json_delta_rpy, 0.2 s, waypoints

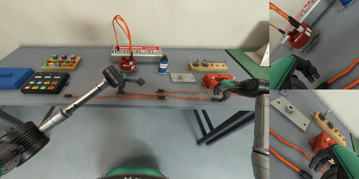R 468 -419 48, 3 -12 -99, 100 -8 4, 29, tips 15 25 124, 24 68 125, 6 69 125, -10 40 66, -21 39 59. L 509 89 45, 4 13 -99, -100 6 -4, 29, tips 15 -25 125, 24 -69 126, 6 -69 125, -10 -40 66, -21 -39 60. Base. Camera 110 2 497, 66 2 -75, 3 -100 0

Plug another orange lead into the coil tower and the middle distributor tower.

{"right": {"position": {"x": 9.4, "y": 2.3, "z": -13.4}, "rotation": {"roll": 0.0, "pitch": 0.0, "yaw": 0.5}, "thumb": {"thumb_x": 0.2, "thumb_y": 0.0, "thumb_z": 0.0}, "index": {"index_x": 0.0, "index_y": 0.1, "index_z": 0.0}, "middle": {"middle_x": 0.0, "middle_y": 0.1, "middle_z": 0.0}, "ring": {"ring_x": -0.1, "ring_y": 0.0, "ring_z": 0.1}, "little": {"little_x": 0.6, "little_y": 0.1, "little_z": -0.5}}, "left": {"position": {"x": 8.9, "y": -1.9, "z": -11.7}, "thumb": {"thumb_x": 0.2, "thumb_y": 0.1, "thumb_z": 0.0}, "middle": {"middle_x": 0.0, "middle_y": -0.1, "middle_z": 0.0}, "ring": {"ring_x": -0.1, "ring_y": -0.3, "ring_z": -0.5}, "little": {"little_x": 0.3, "little_y": 0.8, "little_z": -0.7}}, "base": {"forward": -0.2, "left": 0.0, "turn_left": 0.0}}
